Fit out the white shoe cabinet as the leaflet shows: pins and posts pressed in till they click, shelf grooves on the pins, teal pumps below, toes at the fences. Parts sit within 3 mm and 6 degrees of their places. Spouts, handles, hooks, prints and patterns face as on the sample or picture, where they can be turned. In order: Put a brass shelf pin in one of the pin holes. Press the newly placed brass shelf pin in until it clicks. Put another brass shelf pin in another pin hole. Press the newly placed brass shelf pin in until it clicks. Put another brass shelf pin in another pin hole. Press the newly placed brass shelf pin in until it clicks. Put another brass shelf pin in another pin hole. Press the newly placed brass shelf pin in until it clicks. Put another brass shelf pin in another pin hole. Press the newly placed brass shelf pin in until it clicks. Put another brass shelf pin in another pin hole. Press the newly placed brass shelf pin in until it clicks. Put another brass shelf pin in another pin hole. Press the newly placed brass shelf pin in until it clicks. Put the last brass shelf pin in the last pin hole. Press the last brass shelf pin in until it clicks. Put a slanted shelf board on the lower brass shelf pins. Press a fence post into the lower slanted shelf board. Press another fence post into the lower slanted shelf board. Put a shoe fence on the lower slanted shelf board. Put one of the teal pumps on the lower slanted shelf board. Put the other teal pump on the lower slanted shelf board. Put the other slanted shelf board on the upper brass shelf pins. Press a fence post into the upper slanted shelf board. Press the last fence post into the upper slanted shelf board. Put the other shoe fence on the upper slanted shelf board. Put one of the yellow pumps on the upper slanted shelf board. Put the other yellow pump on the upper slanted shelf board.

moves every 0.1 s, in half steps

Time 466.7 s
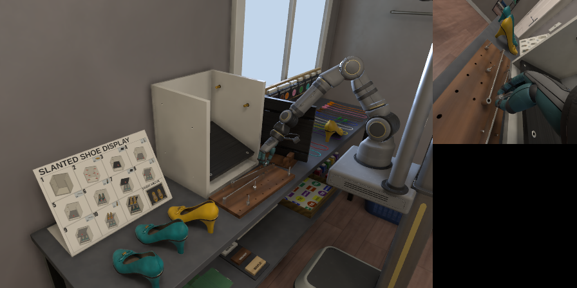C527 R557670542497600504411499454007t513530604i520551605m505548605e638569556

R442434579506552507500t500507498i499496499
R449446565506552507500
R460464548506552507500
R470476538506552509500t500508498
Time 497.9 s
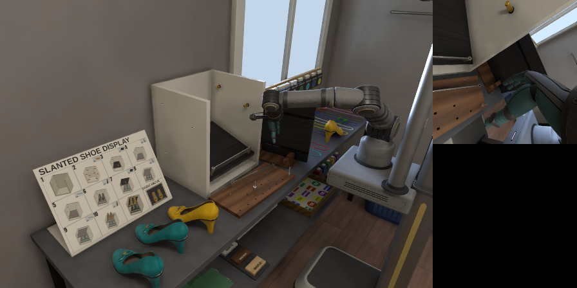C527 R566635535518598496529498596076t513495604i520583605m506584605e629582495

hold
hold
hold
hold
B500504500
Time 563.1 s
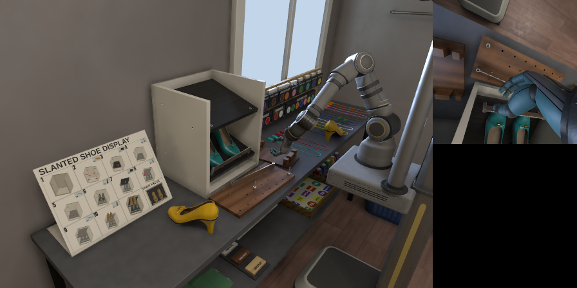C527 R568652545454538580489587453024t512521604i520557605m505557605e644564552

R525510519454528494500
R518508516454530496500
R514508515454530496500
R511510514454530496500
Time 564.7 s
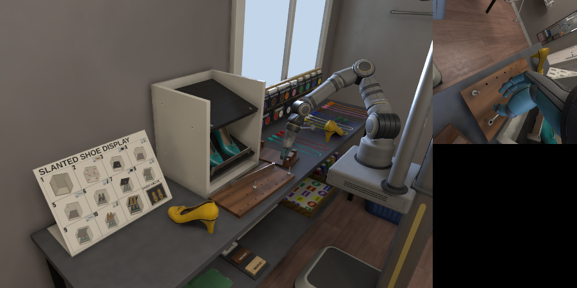C527 R582665547496597524447518417024t512521604i520557605m505558605e662580581

R535526500460528497500
R531528499467524498500
R524530498473518498500
R516532500481512498500
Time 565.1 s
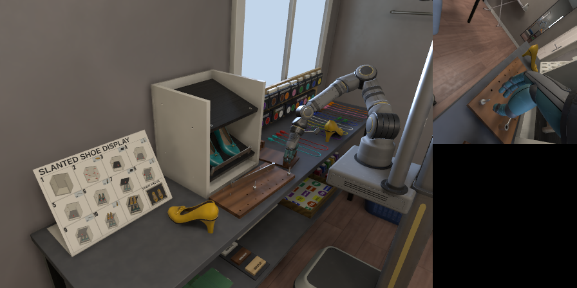C527 R587670547499600505436504423024t512521604i520557605m505557605e669586586

R510532500
R506528501494504499500
hold
hold
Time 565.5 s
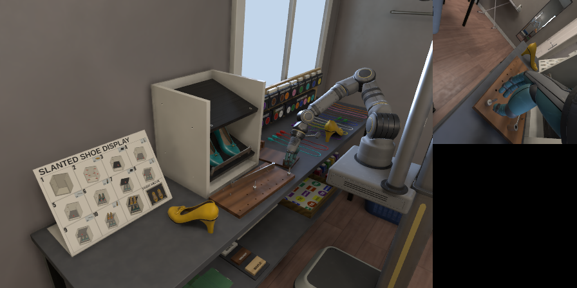C527 R589674546500600500434500425024t512521604i520557605m505557605e669589588

hold
hold
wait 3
R498500499
hold
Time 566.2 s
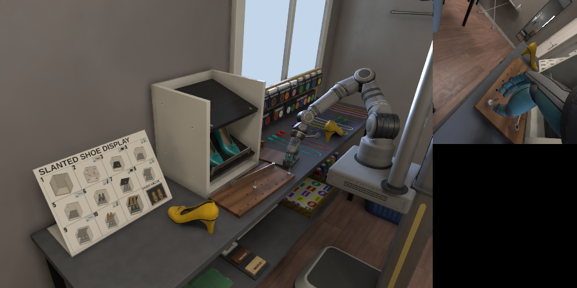C527 R589675546500600500434500425024t512521604i520557605m505557605e669590588

hold
R498500500
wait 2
R498510500
R498522499
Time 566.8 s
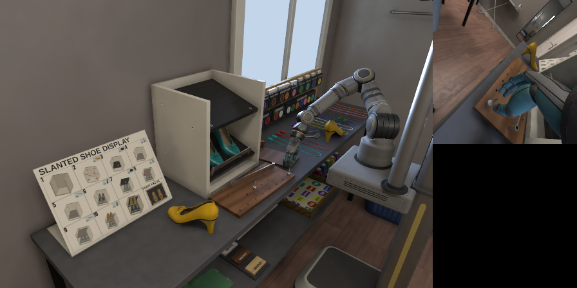C527 R588675546500600500434500425024t512521604i520557605m505557605e669590588

R498538499
R498546499
R500546498
R500542500
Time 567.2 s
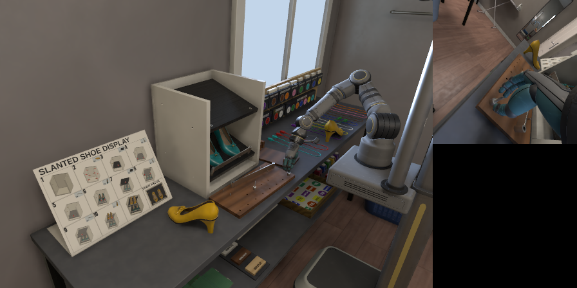C527 R588681546500600500434500425024t512521604i520557605m505557605e665592589

R500534500
R500526500
R500516500
R500508502
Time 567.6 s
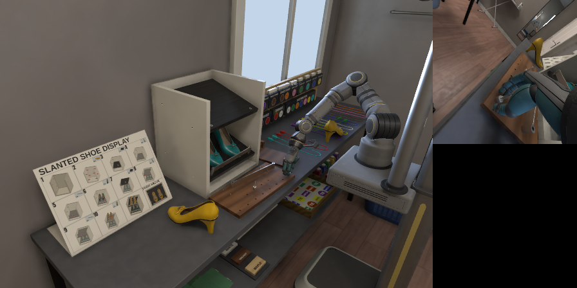C527 R588686546500600500434500425024t512521604i520557605m505557605e663594590

hold
Rt500503500i500497500m500497500
Rt500505500i500495500m500495500
Ri500495500m500495500
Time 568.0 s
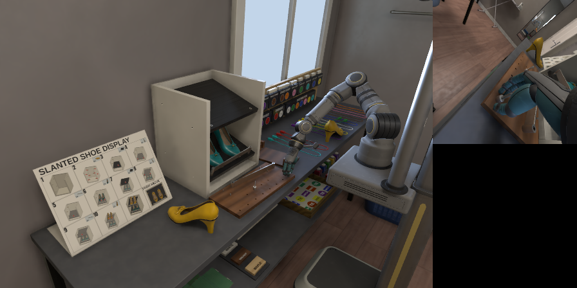C527 R588686546500600500434500425019t512523604i520555605m505555605e663594590

Rt500504500i500495500m500495500
Rt500504500i500495500m500495500
Ri500494500m500495500
Rt500504500i500494500m500495500
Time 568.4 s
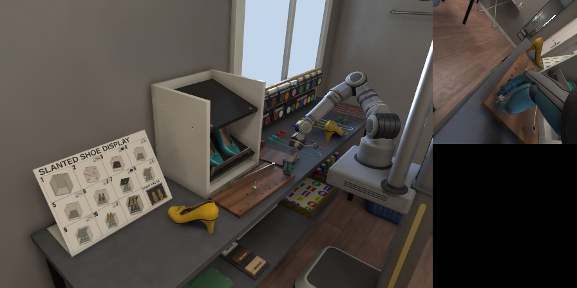C527 R588686546500600500434500425010t513527604i520549606m505549605e663594590

Rt500501500i500498500m500499500
Rt501505499i499498499m500498499
Rt501509497i498496498m500497498
Rt501510496m499495497
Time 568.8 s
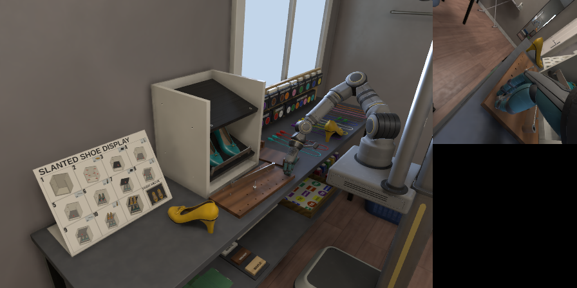C527 R588686546500600500434500425008t513528605i520548606m506548606e663594590

Rt501511497i499494498m499494498
Ri499493498
Rm500495498
hold
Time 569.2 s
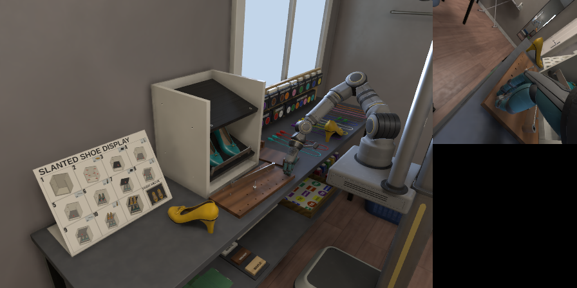C527 R588686546500600500434500425006t513529604i520548606m505547605e663594590

hold
R500490500
R500478500
R498464500
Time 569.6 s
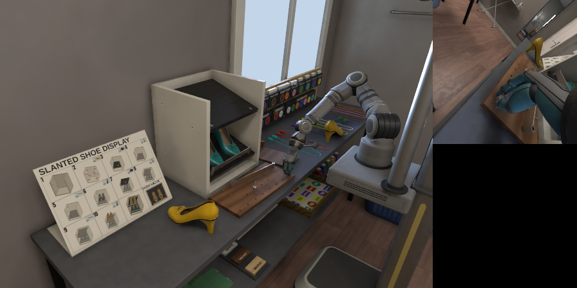C527 R588685546500600500434500425006t513529605i520548606m505547605e663594589

R497452503500504500500
R487436505500512502500
R475422508501522504500
R460412511504534507500
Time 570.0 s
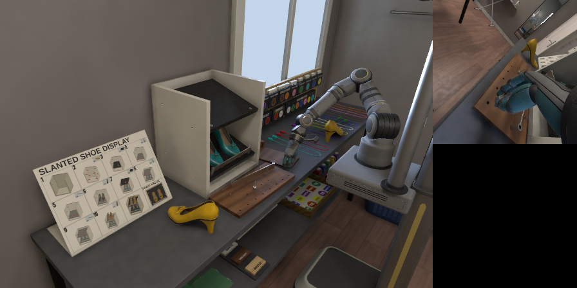C527 R586677546499600500430500428006t513529605i520548606m505547605e666588587

R450408514502542510500
R442408516502548510500
R439406518503550512500
R437404521503552512500
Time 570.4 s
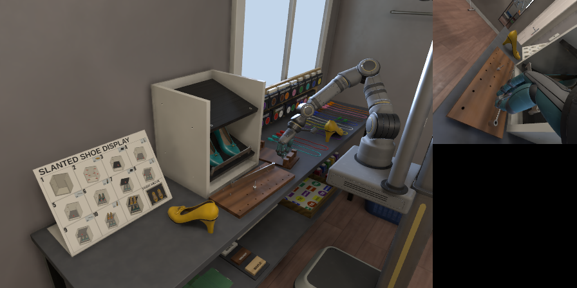C527 R578662549495600503415497447006t513529605i520548606m505547605e666576578

R435402521503552512500
R433396522501552512500
R431390522501552512500
R428384519501552512500
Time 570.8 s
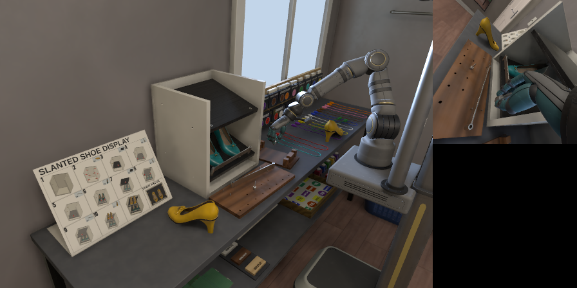C527 R567647552490599506404492472006t513529605i520548606m505547605e665564563

R425382513501550514500
R426382509503550514500
R430384510504550516500
R438388516504550516500
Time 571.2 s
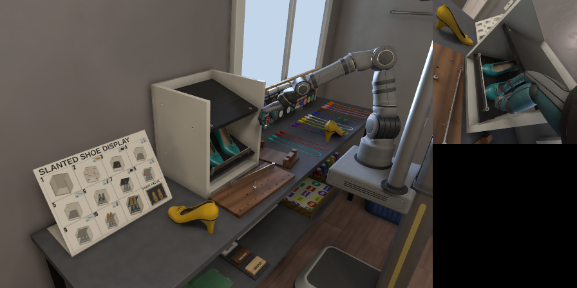C527 R556629554486598510401486499006t513529605i520548606m505547605e661557546

R449390526502550518500
R460398538502550518500
R468408548500548516500
R474426549499544515500
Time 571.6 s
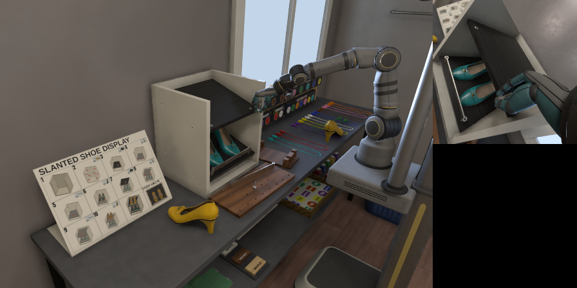C527 R548613559481597516406478524006t513529605i520548606m505547605e659556538

R478448548499536513500
R482474539500526510500
R486496530502518508500t500510496i498493497m500497498
R490512521501510504500
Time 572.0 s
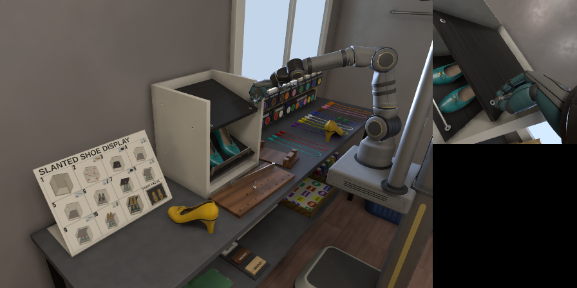C527 R545607565478596519412473539006t513529604i520548606m505547605e656557539

R493518514
hold
hold
hold
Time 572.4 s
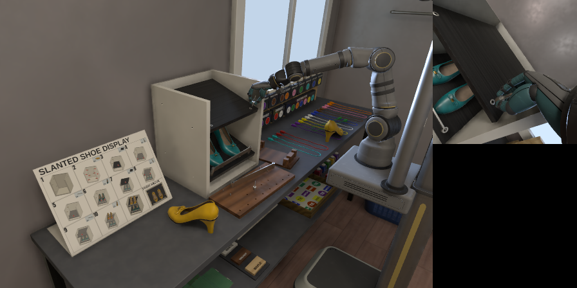C527 R544610567478596519413472541006t511529604i520547605m505548605e655557541

hold
R500500502
hold
R499504502500500502500
R497510503499500504500
R495516505
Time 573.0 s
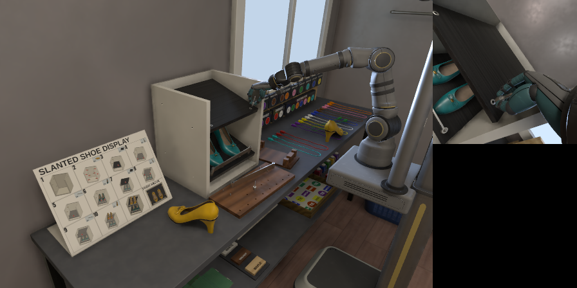C527 R544610567477595519414471541006t511529604i520547605m505548605e655557541

R496514507
R496512509500500502500
R496508509
R496508507t502510498m500496499
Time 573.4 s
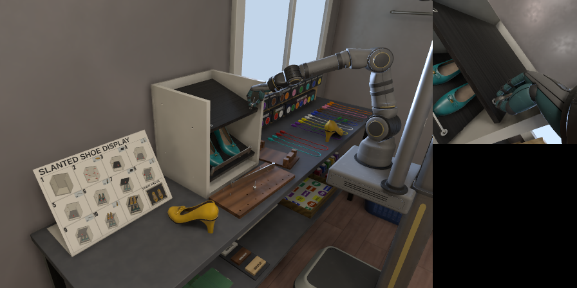C527 R543612568476595519414470541006t511529604i520547605m505548605e654557542

R497510505
R499508502
hold
R500502502
